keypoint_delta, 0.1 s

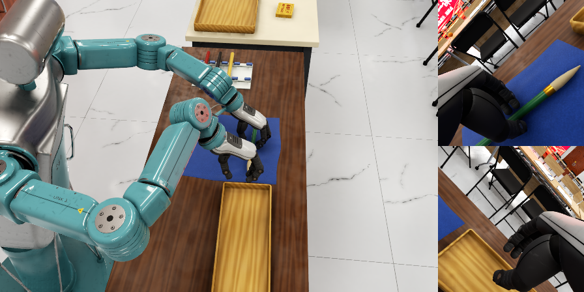R 35 844 794, 0 100 0, 100 0 -2, 31, tips 15 23 124, 21 70 125, 4 70 125. L 82 974 1040, 0 100 0, -99 0 14, 21, tips 15 -29 125, 21 -65 126, 4 -65 125. Base. Camera 991, -1 69 73, 100 2 0

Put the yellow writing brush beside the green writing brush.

R500500500496500500505500500t500500500i500500500m500500500 L500495500495500502504500500t500500500i500500500m500500500 B500500500
